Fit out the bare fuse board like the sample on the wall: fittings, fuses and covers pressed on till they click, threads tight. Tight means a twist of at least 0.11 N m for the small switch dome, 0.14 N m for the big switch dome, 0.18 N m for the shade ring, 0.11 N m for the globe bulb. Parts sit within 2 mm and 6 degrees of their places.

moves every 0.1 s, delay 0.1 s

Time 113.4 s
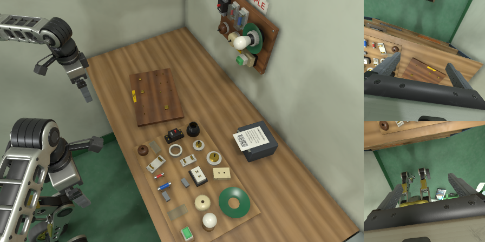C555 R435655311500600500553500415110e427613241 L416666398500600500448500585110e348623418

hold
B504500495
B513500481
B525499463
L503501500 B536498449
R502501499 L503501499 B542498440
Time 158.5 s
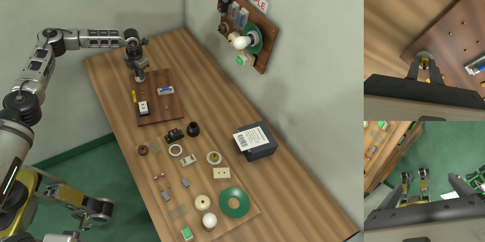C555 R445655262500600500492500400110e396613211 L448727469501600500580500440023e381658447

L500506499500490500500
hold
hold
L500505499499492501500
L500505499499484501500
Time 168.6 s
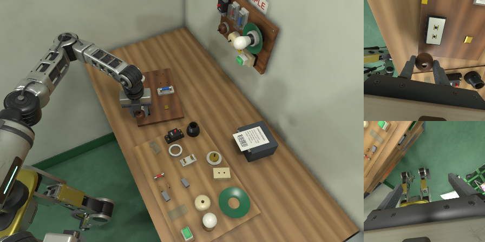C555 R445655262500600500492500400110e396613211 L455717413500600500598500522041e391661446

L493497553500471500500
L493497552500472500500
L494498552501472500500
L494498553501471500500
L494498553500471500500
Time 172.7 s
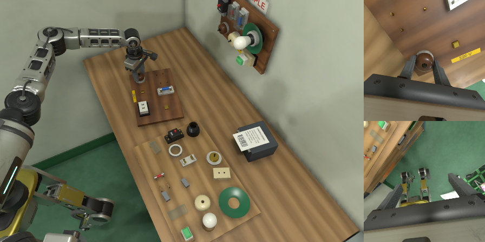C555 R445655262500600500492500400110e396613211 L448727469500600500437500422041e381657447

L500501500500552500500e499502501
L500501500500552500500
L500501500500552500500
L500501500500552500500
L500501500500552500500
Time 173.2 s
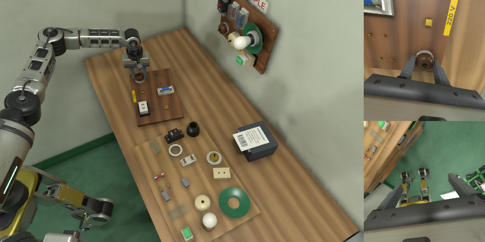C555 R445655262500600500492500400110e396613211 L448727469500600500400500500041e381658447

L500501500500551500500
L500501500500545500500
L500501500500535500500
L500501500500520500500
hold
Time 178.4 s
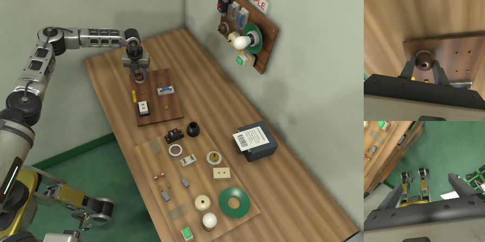C555 R445655262500600500492500400110e396614211 L448727469500600500596500473041e381657447

L500500500500552500500
L500500500500552500500
L500500500500552500500
L500500500500552500500
L500500500500552500500
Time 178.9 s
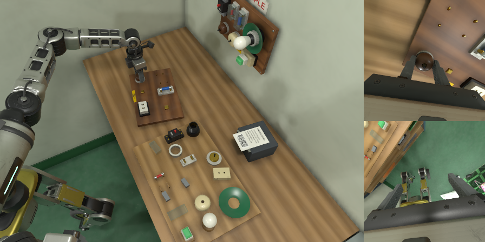C555 R445655262500600500492500400110e396614211 L448727469500600500529500404041e381657447

L500500500500552500500
L500500500500551500500
L500500500500551500500
L500500500500552500500
L500500500500552500500
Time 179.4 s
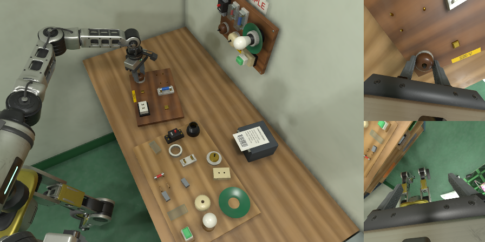C555 R445655262500600500492500400110e396614211 L448727469500600500437500423041e381657447

L500500500500552500500e498503501
L500500500500552500500
L500500500500552500500
L500500500500552500500
L500500500500552500500
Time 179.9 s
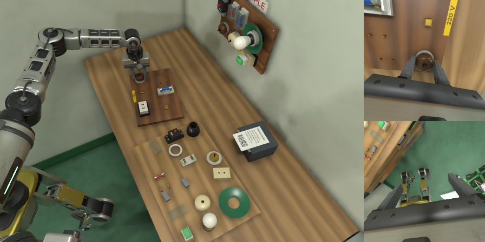C555 R445655262500600500492500400110e396614211 L448727469500600500401500511041e381658447

L500500500500547500500
L500500500500540500500
L500500500500528500500
L500500500500513500500
hold
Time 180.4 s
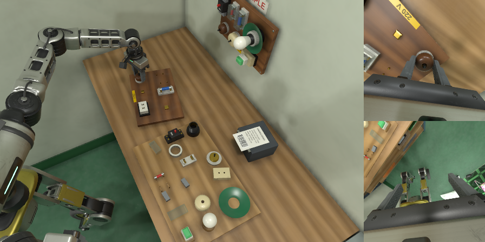C555 R445655262500600500492500400110e396614211 L448727469500600500432500574041e381658447

hold
L500500500500499500506
hold
hold
hold
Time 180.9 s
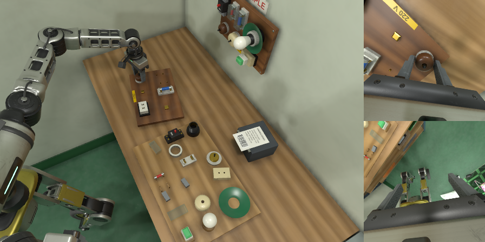C555 R445655262500600500492500400110e396614211 L448727469500600500433500574047e381658447

L500500500500498500500
L500500500500487500500
L500500500500474500500
L500500500500461500500
L500500500500452500500
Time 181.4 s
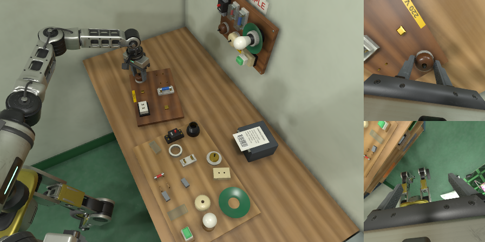C555 R445655262500600500492500400110e396614211 L448727469500600500410499544047e381657447

L500500500500448500500
L500500500500447499500
L500500500500447499500
L500500500500447500500
L500500500500447500500
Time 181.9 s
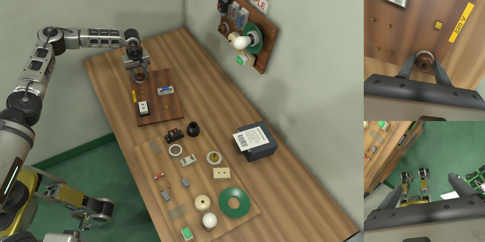C555 R445655262500600500492500400110e396614211 L448727469500600500415500448047e381657447

L500500500500448500500
L500500500500447500500
L500500500500447500500
L500500500500447500500e499503501
L500500500500447500500
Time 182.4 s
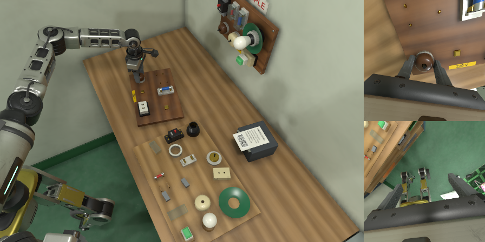C555 R445655262500600500492500400110e396614211 L448727469500600500499500400047e381657447

L500500500500447500500
L500500500500447500500
L500500500500447500500
L500500500500447500500
L500500500500447500500
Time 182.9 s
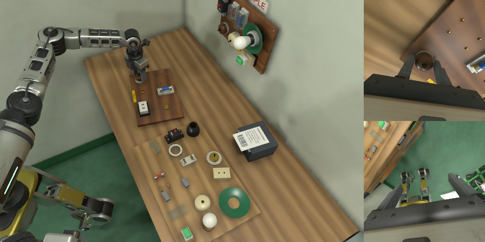C555 R445655262500600500492500400110e396614211 L448727469500600500584500446047e381657447

L500500500500448500500
L500500500500448500500
L500500500500447500500
L500500500500447500500
L500500500500450500500
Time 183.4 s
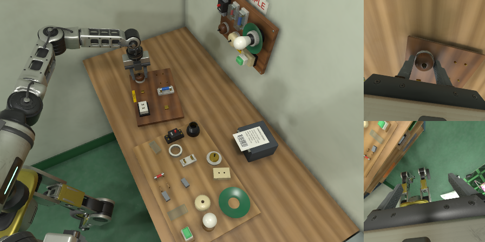C555 R445655262500600500492500400110e396614211 L448727469500600500591500542047e382656447

L500500500500462500500e499503501
L500500500500476500497
L500500499500488500500
L499500500500496500497
hold
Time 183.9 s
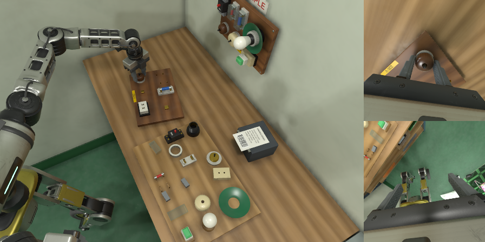C555 R445655262500600500492500400110e396614211 L448727469500600500566500576041e381657447

L500500500500501500497
hold
L500500500500502500500
L500500500500511500497
L500500500500524500500
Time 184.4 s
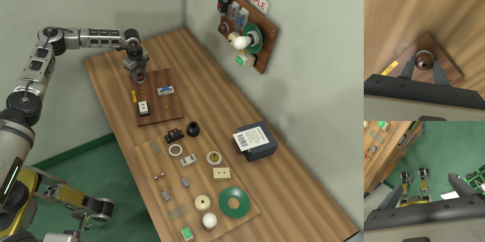C555 R445655262500600500492500400110e396614211 L448727469500600500571500570041e381657447

L500500500500537500500
L500500500500547500500
L500500500500551500500
L500500500500552500500
L500500500501552500500
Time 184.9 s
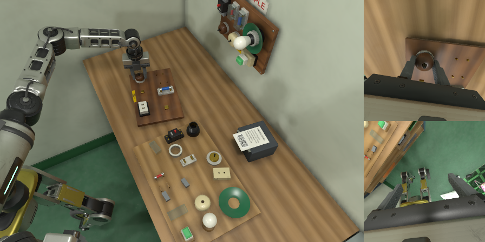C555 R445655262500600500492500400110e396614211 L448727469500600500600500492041e381657447

L500500500501552500500
L500500500500552500500
L500500500500552500500
L500500500500551500500
L500500500500551500500e500503501
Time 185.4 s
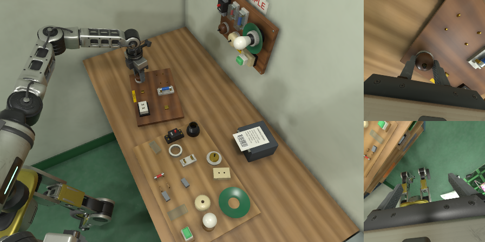C555 R445655262500600500492500400110e396614211 L448727469500600500548500412041e381656447

L500500500500552500500
L501500500500552500500
L501500500500552500500
L501500500500552500500
L500500500500552500500
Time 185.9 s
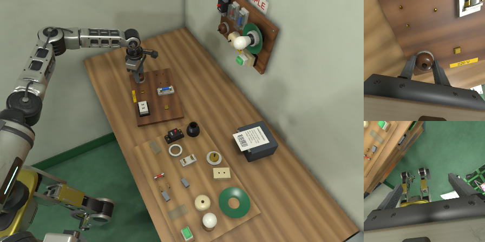C555 R445655262500600500492500400110e396614211 L448727469500600500453500412041e381657447

L500500500500552500500
L500500499500552500500
L500500499500552500500
L500500499500552500500
L500500499500551500500
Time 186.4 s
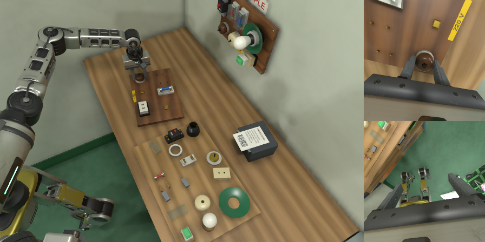C555 R445655262500600500492500400110e396614211 L448727469500600500400500491041e381657447

L500500499500551500500e498503501
L500500499500551500500
L500500499500545500500
L500500499500535500500
L500500499500520500500
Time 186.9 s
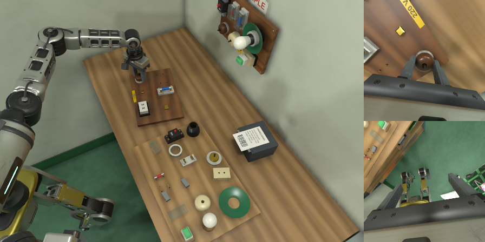C555 R445655262500600500492500400110e396614211 L448727469500600500428500570041e381657447

hold
hold
L500500499500500500506
hold
hold
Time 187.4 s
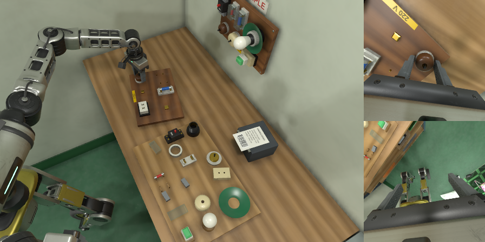C555 R445655262500600500492500400110e396614211 L449727469500600501433500574047e381657447

hold
L499500501499497500500
L500500501500487500500
L500500500500474500500
L500500500500461500500
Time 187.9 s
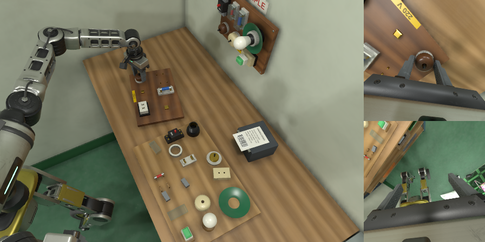C555 R445655262500600500492500400110e396614211 L448727469500600500419500559047e381657447

L500500500500452500500
L500500500500448500500
L500500500500447500500
L500500500500447500500
L500500500500447500500
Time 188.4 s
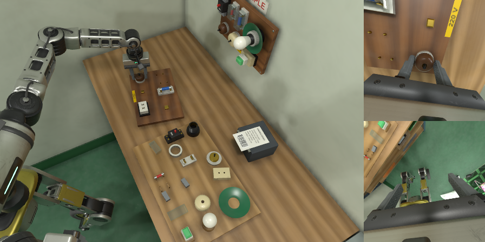C555 R445655262500600500492500400110e396614211 L448727469500600500406500467047e382657447

L500500500500447500500
L500500500500447500500e498503501
L500500500500447500500
L500500500500447500500
L500500500500447500500
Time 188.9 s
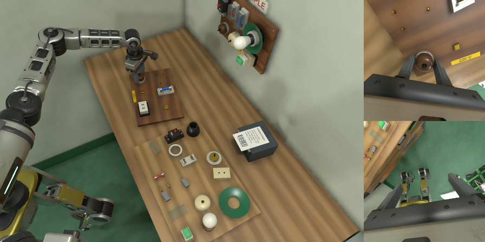C555 R445655262500600500492500400110e396614211 L448727469499600500479500402047e381658447

L500500500501447500500
L500500500500447500500
L500500500500447500500
L500500500500447500500
L500500500500448500500
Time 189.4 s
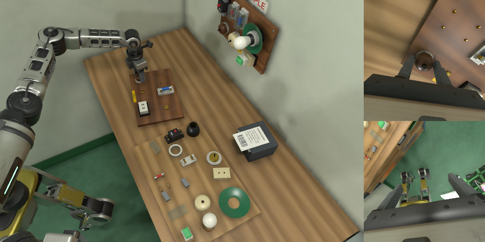C555 R445655262500600500492500400110e396614211 L448727469500600500572500430047e382657447

L500500500500447500500
L500500500500447500500
L500500500500447500500
L500500500500447500500
L500500500500448500500e499503501
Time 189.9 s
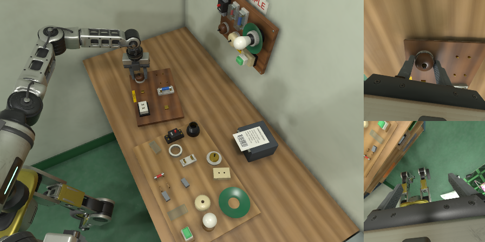C555 R445655262500600500492500400110e396614211 L448727469500600500597500524047e382656447

L500500500500451500500
L500500500500462500500
L500500500500475500497
L500499500500488500500
L500500500500497500497
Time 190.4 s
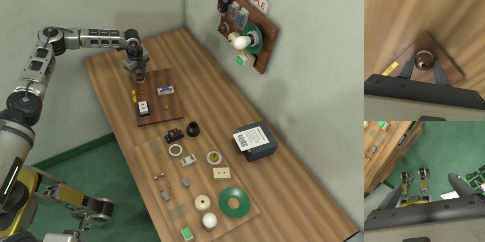C555 R445655262500600500492500400110e396614211 L448727469500600500566500575044e381657447

hold
L500500500500500500497
hold
L500500500500502500500
L500500500500512500500
L500500500500524500500
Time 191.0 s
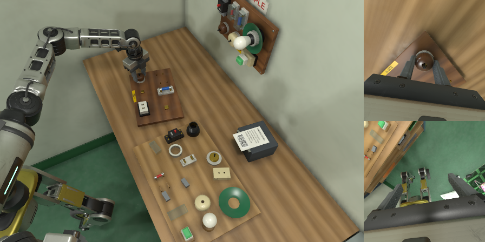C555 R445655262500600500492500400110e396614211 L448727469500600500571500570041e381657447

L500500500500537500500
L500500500500547500500
L500500500500551500500
L500500500500551500500
L500500500500551500500
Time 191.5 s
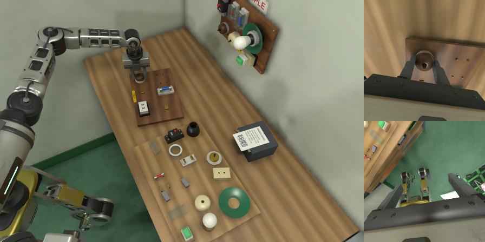C555 R445655262500600500492500400110e396614211 L448727469500600500600500492041e381657447

L500500500500552500500
L500500500500552500500
L500500500500552500500
L500500500500552500500
L500500500500552500500e499503501
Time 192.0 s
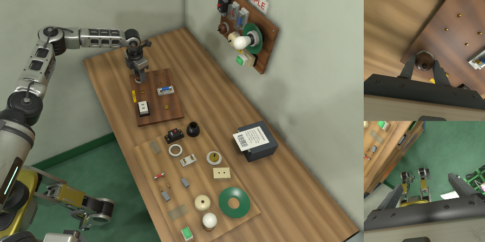C555 R445655262500600500492500400110e396614211 L448727469500600500548500412041e382657447

L500500500500552500500
L500501500500552500500
L500501500500552500500
L500502500500552500500
L500502500500552500500
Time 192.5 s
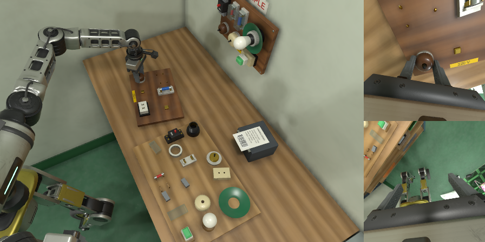C555 R445655262500600500492500400110e396614211 L448727469500600500453500412041e382657447

L500502500500551500500
L500502500500551500500
L500502500500552500500
L500502500500552500500
L500502500500552500500
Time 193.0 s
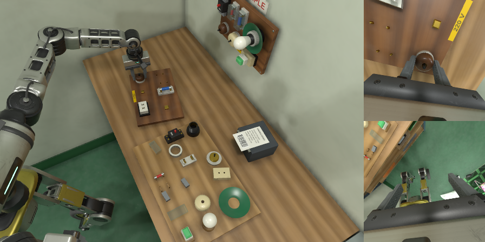C555 R445655262500600500492500400110e396614211 L448727469500600500400500490041e382657447

L500502499500552500500
L500502499500551500497e500503501
L500501499500545500500
L500501500500536500500
L500500500500521500500
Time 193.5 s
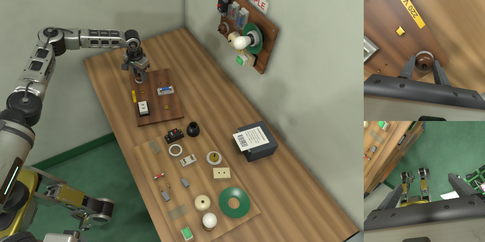C555 R445655262500600500492500400110e396614211 L448728469500600500428500569041e381657447

L500500500500508500500
hold
hold
L501500500500500500510
L501500500500500500507
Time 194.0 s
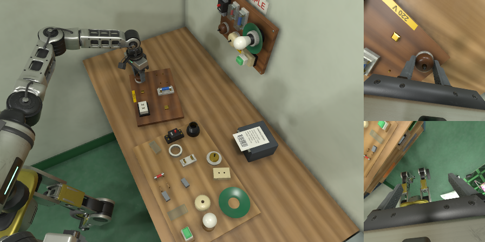C555 R445655262500600500492500400110e396614211 L448728469500600500432500574042e381657447

hold
hold
L499496500
L499488500
L501479498500498500500
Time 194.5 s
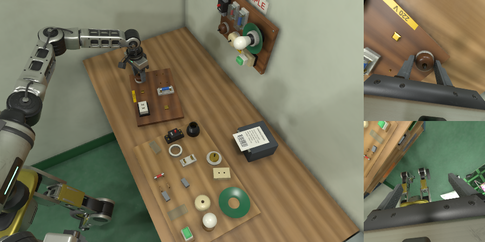C555 R445655262500600500492500400110e396614211 L448725469500600500433500574048e381657447

L504473493500495500500
L510477482500486500500
L517489468500474500500
L523498459500467500500
L524501456499465500500
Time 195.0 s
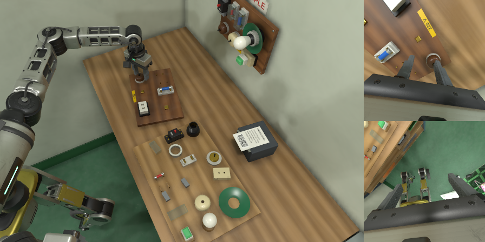C555 R445655262500600500492500400110e396614211 L455717456500600501411500546048e384658447

L523501456499465500493
L524501456500465500500
L524501456500465500500
L524500456500464500500e529509495
L523500456500464500500
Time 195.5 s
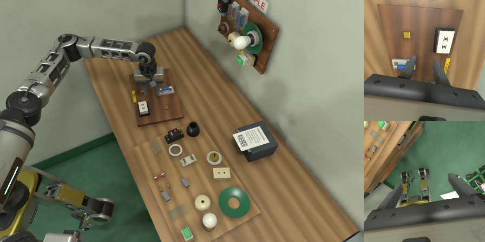C555 R445655262500600500492500400110e396614211 L468717431500600500402500480041e398664445

L523500456500465500500
L523501456499465500500
L524500456500464499500
L524500456500464500500
L524500456500465500500
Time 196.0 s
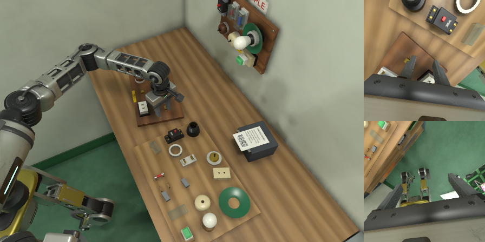C555 R445655262500600500492500400110e396614211 L481717407500600500436500423041e417670436

L523501457500465500500
L523501457500465499500
L523500456500465499500
L524500456500464500500
L524500456500465500500
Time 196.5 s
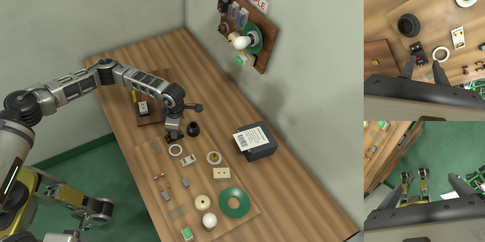C555 R445655262500600500492500400110e396614211 L494717382499600500498500400041e435674421

L523501457500466500500
L519504463500470499500
L515509472500477499500
L509513483500486500500
L504515493500494500500
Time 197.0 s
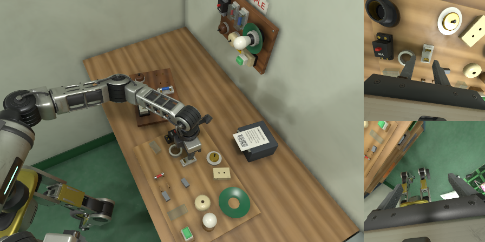C555 R445655262500600500492500400110e396614211 L503720365499600500544500410041e444675406

L501512499
L500506501
hold
hold
L499505500
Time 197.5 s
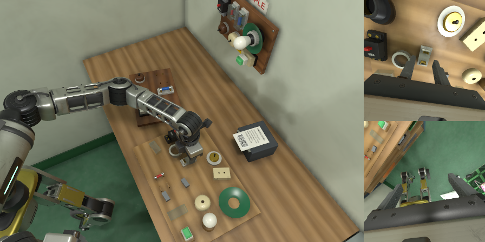C555 R445655262500600500492500400110e396614211 L504724364500600500546500411041e445677404

L499510500
L500513500
L500514500
L500513500
L500510500
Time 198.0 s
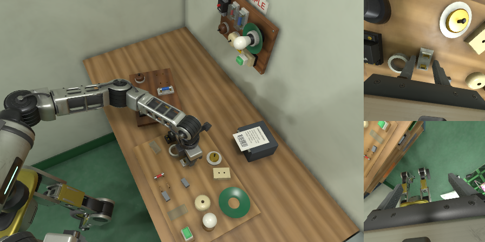C555 R445655262500600500492500400110e396614211 L504731364500600500546500411041e444680404

L500506500
L500504500
hold
hold
L500500500500500500460
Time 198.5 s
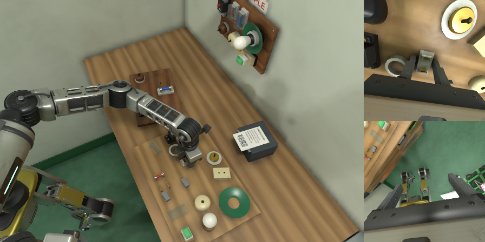C555 R445655262500600500492500400110e396614211 L504733364500600500546500411041e444681404

hold
hold
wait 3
L500491500
L499482502
L498475508500501499500
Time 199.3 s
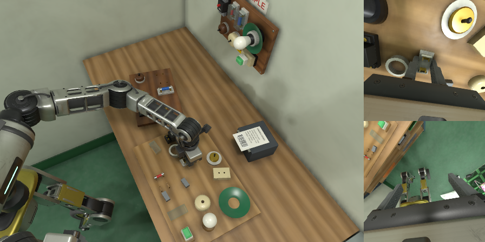C555 R445655262500600500492500400110e396614211 L504730365500600500546500411029e444679404

L495472517500502500500
L492474529499502500500
L489479541500503500500
L486488547500504501500
L486495549500504501500
